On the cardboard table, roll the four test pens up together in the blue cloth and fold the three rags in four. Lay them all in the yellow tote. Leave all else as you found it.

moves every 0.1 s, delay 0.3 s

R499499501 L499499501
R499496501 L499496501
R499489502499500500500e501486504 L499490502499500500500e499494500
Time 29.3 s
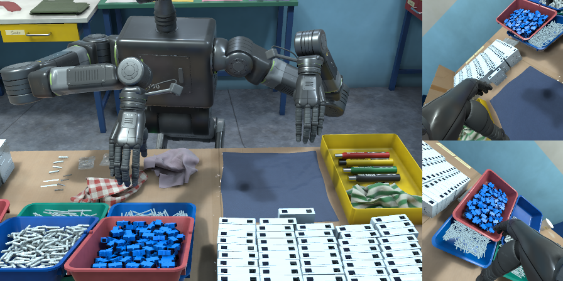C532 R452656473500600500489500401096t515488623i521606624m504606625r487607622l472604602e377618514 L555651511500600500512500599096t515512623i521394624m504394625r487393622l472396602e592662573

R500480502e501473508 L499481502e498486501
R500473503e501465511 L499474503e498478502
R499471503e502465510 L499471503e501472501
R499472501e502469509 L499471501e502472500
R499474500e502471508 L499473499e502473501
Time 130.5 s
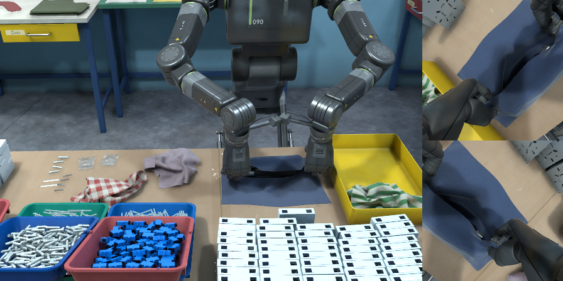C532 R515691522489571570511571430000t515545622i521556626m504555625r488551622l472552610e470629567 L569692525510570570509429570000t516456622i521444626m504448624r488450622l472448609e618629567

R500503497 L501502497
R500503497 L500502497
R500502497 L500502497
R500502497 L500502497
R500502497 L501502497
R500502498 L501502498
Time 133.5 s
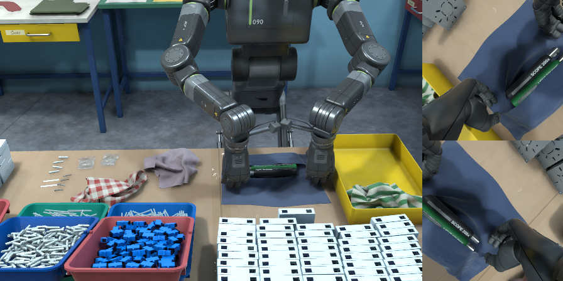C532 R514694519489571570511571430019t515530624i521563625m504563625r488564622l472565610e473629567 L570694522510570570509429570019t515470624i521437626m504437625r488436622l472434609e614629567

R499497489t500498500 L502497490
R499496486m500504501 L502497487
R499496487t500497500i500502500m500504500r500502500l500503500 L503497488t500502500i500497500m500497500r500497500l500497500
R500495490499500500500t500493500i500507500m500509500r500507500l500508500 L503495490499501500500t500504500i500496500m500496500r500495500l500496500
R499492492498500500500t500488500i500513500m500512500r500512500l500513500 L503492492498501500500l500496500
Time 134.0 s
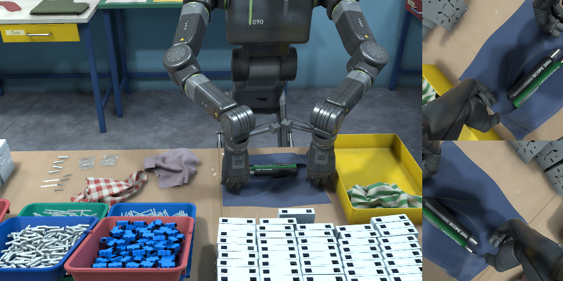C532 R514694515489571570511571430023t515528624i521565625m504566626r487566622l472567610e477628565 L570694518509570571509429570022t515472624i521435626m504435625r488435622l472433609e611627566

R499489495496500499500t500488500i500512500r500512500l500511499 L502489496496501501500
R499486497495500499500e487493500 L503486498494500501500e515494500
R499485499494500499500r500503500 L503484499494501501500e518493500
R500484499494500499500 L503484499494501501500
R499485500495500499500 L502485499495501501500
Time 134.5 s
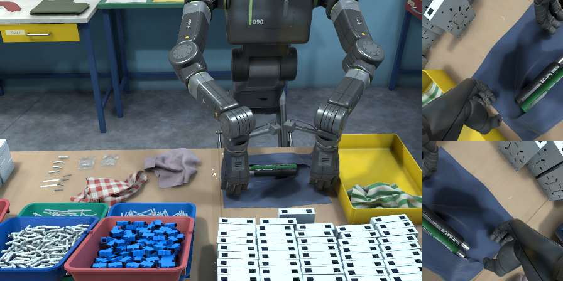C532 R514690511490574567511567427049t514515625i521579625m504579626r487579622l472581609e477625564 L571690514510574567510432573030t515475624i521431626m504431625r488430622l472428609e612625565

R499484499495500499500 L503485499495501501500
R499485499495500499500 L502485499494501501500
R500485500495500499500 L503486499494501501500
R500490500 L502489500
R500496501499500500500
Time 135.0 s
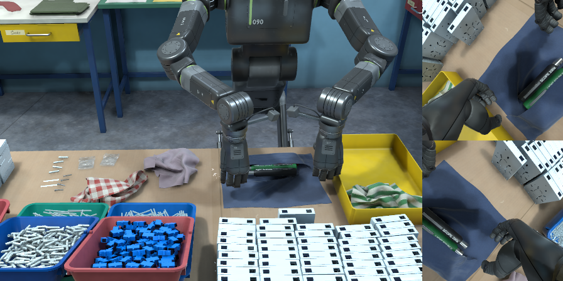C532 R513683509491580559512560421051t514514625i521579625m504579626r487580622l472581609e469623565 L573683513510580559513440579030t515476624i521431626m504431625r488430622l472428609e620622565

R500499501
hold
hold
hold
hold
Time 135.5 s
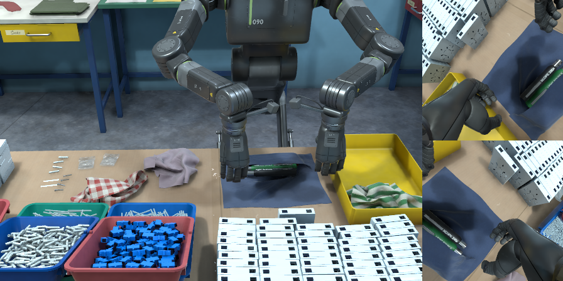C532 R513681509491582557513558419051t514514625i521579625m504579626r487580622l472581609e468622565 L573681512509582557514443581030t515476624i521431626m504431625r488430622l472428609e622622565

L500499502
hold
L500499502
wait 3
R501502498493500499500i500501500m500501500r500501500l500502500 L498502497494499501500t500506500i500494500m500494500r500495500l500495500
R501505495487500498500 L496505494487498502500t500511500i500489500m500489500r500489500l500489500
R501507495484500497500 L495506493484498502500i500490500l500491500
R502506495484500497500 L495506493484499502500l500494500
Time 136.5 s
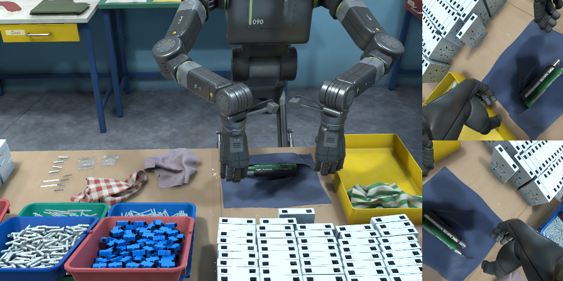C532 R513681509491582556513557419051t514514625i521579625m504579626r487580622l472581609e467623566 L573681513509582556514443581030t515476624i521431626m504431625r488430622l472428609e623622566

R502507495484501497500 L496507492484499502500
R502506494484501497500 L496508493484499502500
R501507494484500497500 L495508493484498502500
R502507495485500498500e489506509 L494507493485498502500
R501509497487500498500 L494509495487499502500
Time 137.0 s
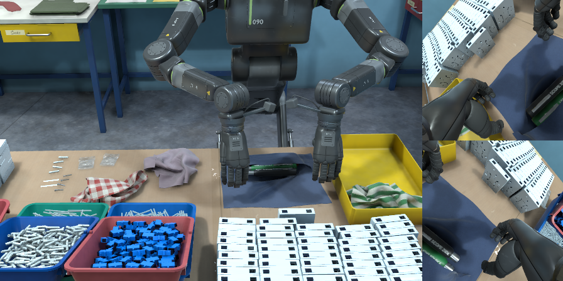C532 R514685505495595532514532406052t514514625i521580625m504580626r487581622l472583609e458628571 L570685507505595532513468594052t515486624i521420626m504420625r488419622l472417609e629627570

R502511497489500498500 L494510496488500502500
R501514498490500498500 L494513497489500501500
R502512498491500498500 L493512497491500501500
R501511499493500499500 L495512498494500501500e497506502
R500510500495500499500 L497511499496500501500
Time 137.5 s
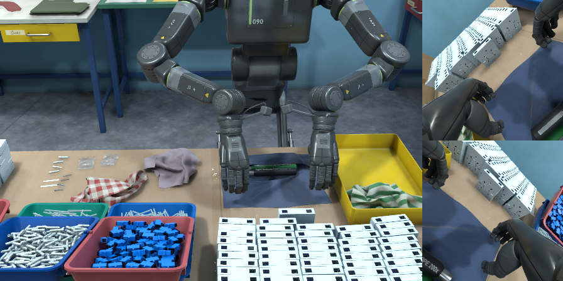C532 R515690501499600508515509401052t514514625i521580625m504580626r487581622l472583609e454632576 L567690503501600508513491599052t515486624i521420626m504420625r488419622l472417609e631632573

R500509500 L499509499
R500508501 L500508500499500500500
R501504501
hold
R500499501
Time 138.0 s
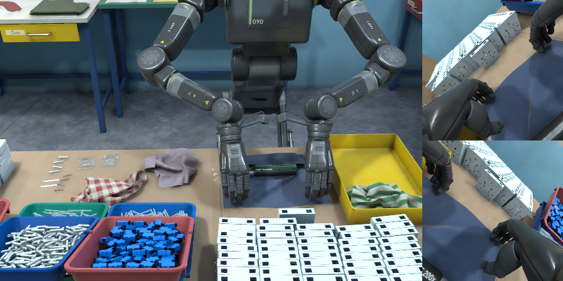C532 R515697500500600499515499401052t514514625i521580625m504580626r487581622l472583609e454636578 L565697502500600500513500599052t515486624i521420626m504420625r488419622l472417609e630635574

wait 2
R500500501 L500500501
R500501501 L500502501
R500503501 L500503501
Rt501499500m500501499 L500503501
R500504501 L500503501
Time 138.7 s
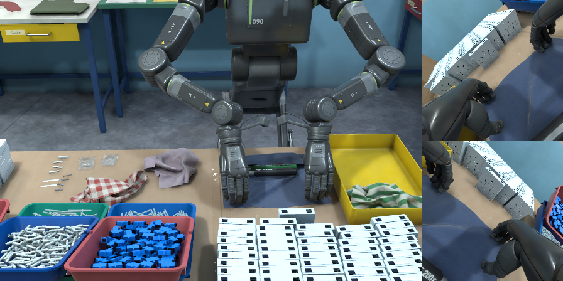C532 R515697500500600499515499401052t514514625i521580625m504580626r487581622l472583609e454636578 L565697502500600500513500599052t515486624i521420626m504420625r488419622l472417609e629635575

L500504501
hold
Rm500500501 Li500499500
Rt501501500i500499500r500497500l501496500 Lt501495500i500502500m500501500r500506500l500505500
R500504502t501509499i500495500m500498500r500495500l501494500 L501504502t501487499i500506500m500503500r500507500l500507500
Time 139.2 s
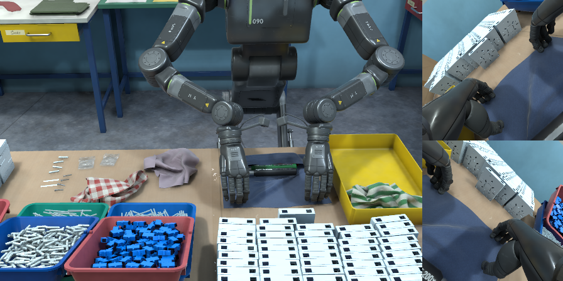C532 R515697500500600500515500401053t514513624i521580625m504581625r487581622l472583609e454636578 L565698502500600499513501599052t515487624i521421625m504420625r488419622l472417609e629636575

R500504503t502517498i500491499m500497499 L501504503t502480497i500510499m500505499
Rt502522496i500490498m500495499r500497500 L501503503t502480496i500511498m500506499r500503500l500504500
R499503503t502519497i500491499m500494500r500496500l500497500 L501503504t501485497i500512498m500507499r500504500l500504500
Rt501514497i500492499m500493500r500495500l500495500 L501503504t499512503i500498501m500501501r500499500l500499500
R499503504i500493500m500493500r500494500l500494500 L501503504t498512504i500496502m500498502r500501500l500501500
Rt500503500m500494500r500494500l500494500 Lt499512503m500500502l500499500
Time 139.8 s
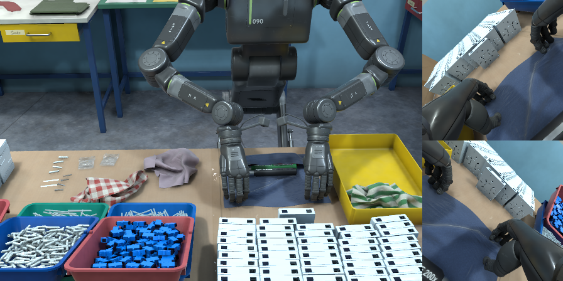C532 R515698500500600499515499401030t516530622i521571624m504577624r487576622l473577609e454636578 L565698502500600499513501599025t517467621i521429624m504426624r488426622l472425609e629636575

R499503504t500502500i500496499m500495500r500494500l500495500 L501504504t499504501i500498501m500499501r500504500l500504500
R499504504t500499502i500498500r500495500l500495500 Lt500496500i500503500m500501500r500506500l500506500
Rt500500501i500497500m500497501r500496500 L501504504t501488497i500507498m500503499
R499504504t499497501i500499501m500499501l500497500 Lt501483495i500511498m500505499r500504500
Rt500504499i500496500m500497500r500497500l500497500 L502504504t501485495i500510498m500505499l501502500
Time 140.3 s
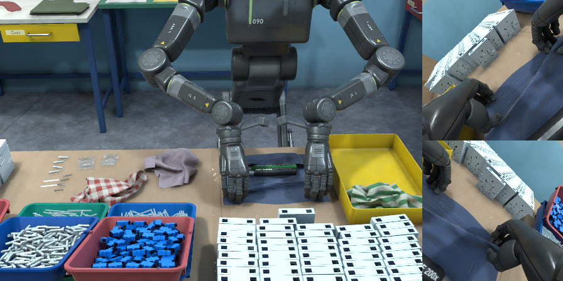C532 R515698501501600499515499401011t517539620i521563623m504568624r487566622l473569609e453637579 L565698503500600499513501599029t515472624i521429625m504428625r488429622l472427610e630636575

R499505505t500501500i500497500m500498500l500497500 L502503504i500507499m500504500r500502500l501503500
Rt500507498i500494499m500496500r500498500 L502503504t500500501i500502500r500503500l500503500
R498504505t500507498i499494499m500497500r500498500l500498500 L502503504t498516506i500496502m500501502r500501500l500501500
R498504505t501508497i499493498m500496499r500498500 Lt498514506i500498502m500502502r500502500l500502500
R498504504t501506498i500495499m500497500r500497500l500498500 L502504504t499510503
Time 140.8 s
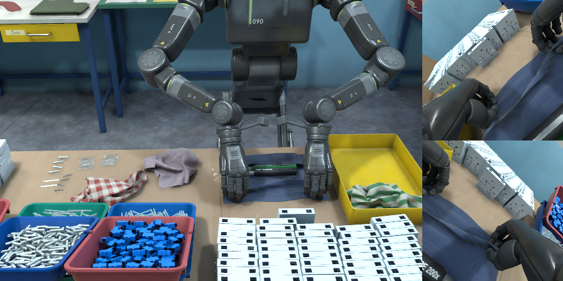C532 R515698501501600498515498401007t516541621i521561624m504564624r487562622l473563609e453637579 L565699503500600499513501599003t517455619i521440623m504435624r488435622l473433610e630636576

R498505504i500494498m500497500l500498500 Lt500502501i500501501m500504501r500503500l500503500
Rt501506498 L502504504t500498500m499500500r500505500l500504500
R498505505t501507498m500498500r500498500l500498500 L502504505t501490497i500505498m500502499l500504500
Ri500493499m500498500 Lt502482494i500509497m500504498r500504499l500504500
R498504505i500492498l500498500 L502504504t502483494i500510497
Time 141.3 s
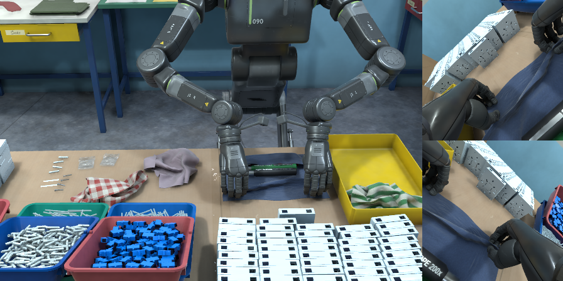C532 R515698502501600498515498401000t516544620i521558624m504560624r487558622l472561609e453637580 L565698504499600499513501599013t515466624i521439625m504438625r488438622l472436610e631636576

R500499501500500500500t500507497m500497499r500499500 L500499501500500500500t499508503i500497501m500500501
Rt501508497i499491497m500497499r500498500l500498500 Lt499510505i500500502m500502502
Lt499509504
Lt500502501i500498501m500499501r500502500l500501500
Ri499491497m500498500r500499500l500499500 Lt501491497i500503498m500502499r500505500l500504500
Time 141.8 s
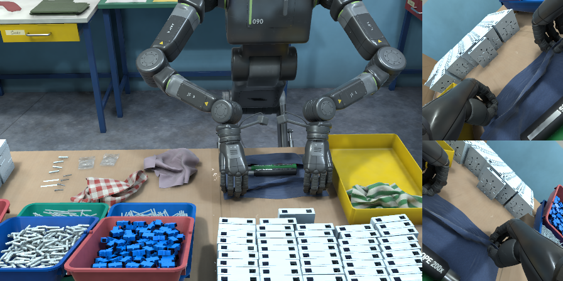C532 R515698503501600498515498401000t516545620i522558624m504558624r487556622l472558609e452637580 L565698505499600499513501599001t516457622i521442624m504440624r488443621l472441610e631637576

Lt502484494i499507497m500504498l500505500
Rt501509497 L501500499502500499500t501488496i499506498m500504499r500502500l500503500
Ri499490497m500498499r500499500 L501499498505500499500t500499500i500502500m500501500r500498500l500498500
Rl500499500 L502499497507500499500t500512502i500495501m500494501r500491500l500492500
Rm500497499r500499500 L502499497508500499500t500512502m500495501r500493500
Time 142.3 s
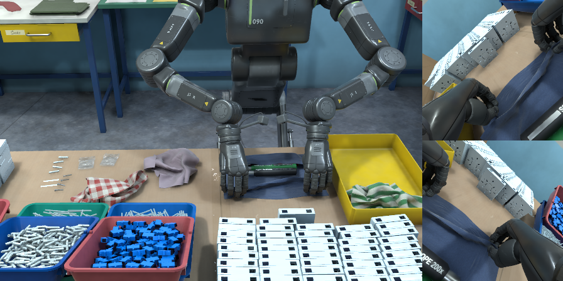C532 R515698503501600498515498401000t516546621i521558625m504557624r487554622l472556609e452637580 L565698505500600500513500599000t515454622i521445624m504445624r488447621l472445610e631636576

Rt502510496i499489496r500499500l500499500 L501499497506500499500t500512501i500492501m500494501r500493500l500493500
L501499498t500507501i500491501m500495501
Rl500499500 Lt500506500i500490501m500493501r500495500l500495500
Ri500489496 L502499500i500490501m500492500
L502499499t500505500i500490501m500491500r500495500l500495500
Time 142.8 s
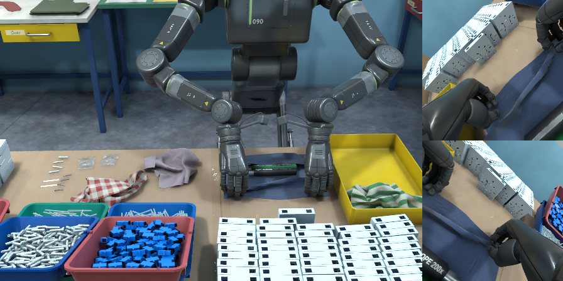C532 R515697503501600498515498401000t515545621i521558625m504556624r487553622l472555609e452637580 L565698503501599510513490599012t515467624i521440625m504440625r488438621l472436610e628634573

Li500490500r500496500
L501500499t500506500i500490500m500496500r500494500l500494500
Rt501509496 L501500499t500504500i500491500m500499500l500497500
L501500499t500507500i500490500m500496500r500494500l500494500
Rt501509497i499490497 L501500499t500503500m500498500r500497500l500497500
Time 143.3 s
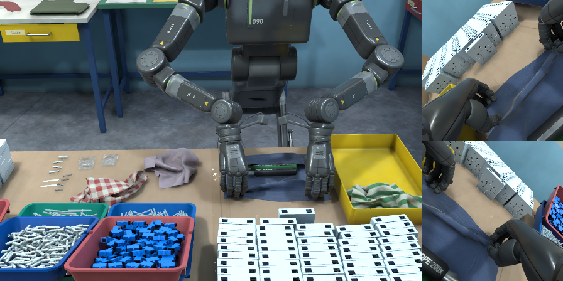C532 R515697503501600498515498401000t516545621i522557625m504556624r487553622l472555609e452637580 L566697503501599510513490599032t515474624i521427625m504429625r487431621l472429610e628634573

Lt500507500i500490500m500494500r500494500l501493499
Rr500499500 L501500499t500507500i500490500m500494500r500493500l501493499
Rt501508497l500499500 Lt500507500
Rt501505498i499492497m500498500 Ll500497500
Rt500503499i499493498m500499500r500499500 Li499498500
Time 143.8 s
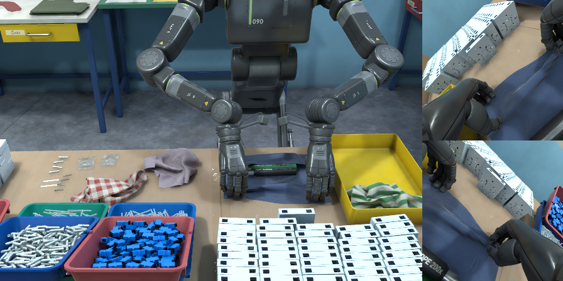C532 R515697503501600498515498401000t516545622i522557626m504556624r487553622l472555609e452637580 L566697502501599510513490599046t515481624i521418625m504424625r487424621l472422609e627634573

Rt500501500i499494498 Li499500500
Rt501500500i499495498 Li499501500
Rt500499500 Li499502501
Rt500498500i500497499m500500501 Li499503501
Rt500499501 Li499504501
Rt501501500i500497499 Li499504500
Rt501502500i500497499 Li499504500
Rt501501500l501499500 Li499504500
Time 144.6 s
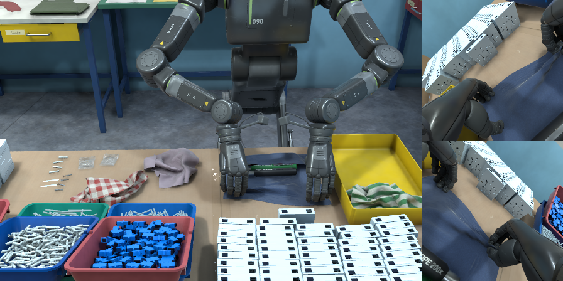C532 R515697502501600498515498401000t515542623i521555625m504555625r487551622l472554609e452637580 L566697501501600510513490599053t515487624i521418626m504420625r487419621l473417609e627634573

Rt501500500i500498500 L500499501500500500500
Rt500499500r500499500 L500499501498500500500i500503500
L500499501496499500500
Ri500499500 L499498501494499500500i501500499
Rt500499501 L499498500493499500500i501499500
L499499499493500501500
L498501499494500501500i500499500
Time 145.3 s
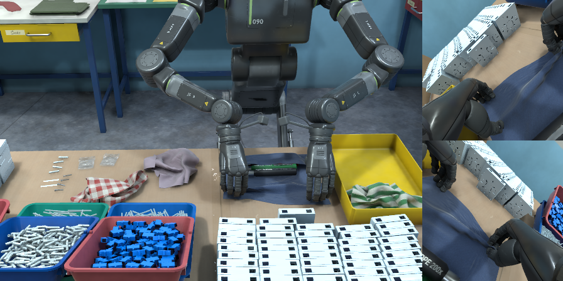C532 R515697502501600498515498401000t515541623i521555625m504555625r487551622l473553609e452637580 L566697501501600506512494599052t515487624i521421626m504420625r487419621l473417609e628634574

Rr500499500l500499500 L498501500496500501500
hold
L500499500499500500500
hold
hold
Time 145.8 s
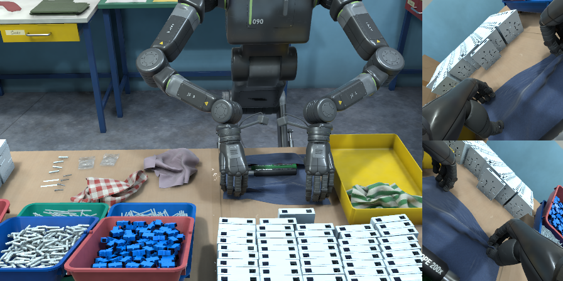C532 R515697502501600498515498401000t515541624i521555626m504555625r487550622l473552609e452637580 L565698501500600497512503599052t515487624i521420625m504420625r487419621l473417609e629636575

hold
hold
L500499500
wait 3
L500500500
L500501500
L500503501
hold
L501504501t501499500
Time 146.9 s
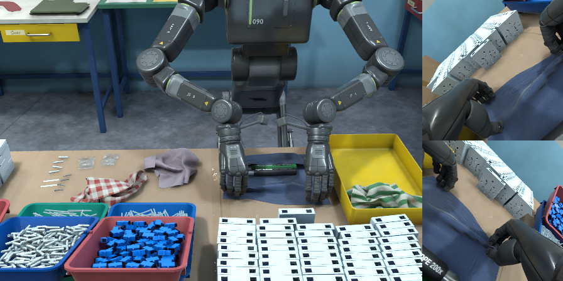C532 R515697503501600498515498401000t515541624i521555626m504555625r487549622l473552609e452637580 L565698500500600496512504599053t515488624i521420625m504420625r487419621l473417609e629637575

hold
L501503501t502498501
Ll500501500
Lt501497500i500501500r500505500l500505500
L501504502t501490499i500505500m500502500r500506500l500506500
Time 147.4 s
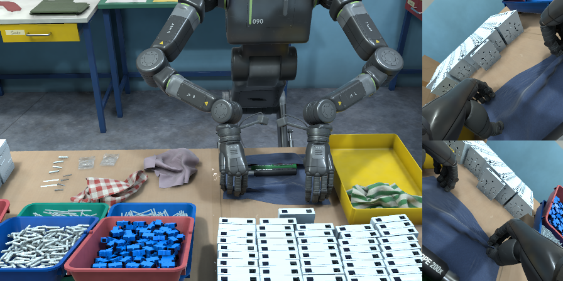C532 R515697503501600498515498401000t515541624i521555626m504555625r487549622l473552609e452637580 L565698500500600497512503599053t514488624i521420625m504420625r487419621l473417609e629637575

Lt502483498i500508500m500504500
Lt502478497i500510499m500506499r500503500
L501503501t502484498m500505499r500504500l500503500
Lt500505501i500498500m500502500r500500501l500500501
L501502501t499512502m500500501r500499500l500499500
L501503502i500498501m500499501r500501500l500501500
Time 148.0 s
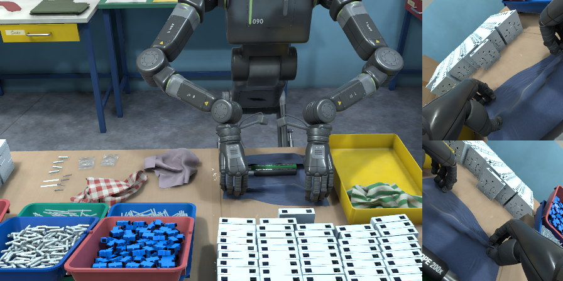C532 R515697503501600498515498401000t515541624i521555626m504555625r487549622l473552609e452637580 L565698500500600497512503599028t516471622i521430624m504426624r487426621l473424609e629637575

Lt500505501i500500501r500504500l500504500
Lt500496500i500504500m500501500r500505500l500505500
L502504503t501490498i500506498m500503499
L502504503t502483496i500510498m500506499r500502500l500502500
Lr500502500l500502500
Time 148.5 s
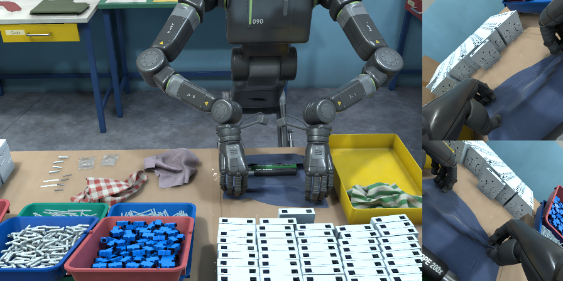C532 R515697503501600498515498401000t515541624i521555626m504555625r487549622l473552609e452637580 L565698500500600496512504599033t515474623i521428626m504426625r487429622l472427609e629637575

L501503502t501489497i500506499m500504499r500502500l500502500
Lt500493498i500505499m500504499r500504500l500504500
L501503503m500504499r500504500l500504500
L501503503t500497500i500503500m500503500
L501504503i500503500m500503500r500502500l500503500
